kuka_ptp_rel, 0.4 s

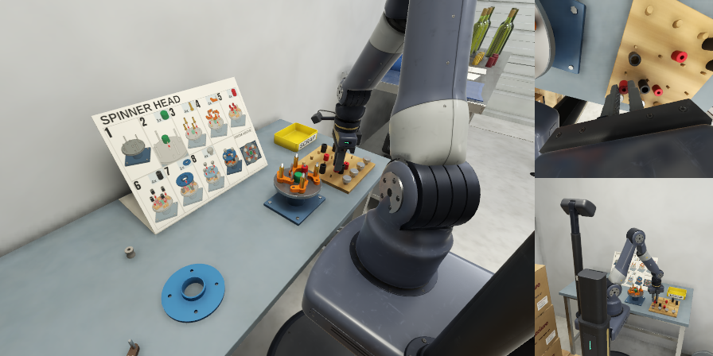R joints 44 31 111 0 38 -80, 310 -242 866, 0 0 -100, 59 -81 0, 17. Torso joints 492. Base. Camera 43 424 1314, 51 -62 -60, -76 -65 3

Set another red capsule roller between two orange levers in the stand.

PTP_REL {A1 -10.01, A2 -12.39, A3 3.15, A4 0.30, A5 9.26, A6 2.07}
GRIP(0.2)
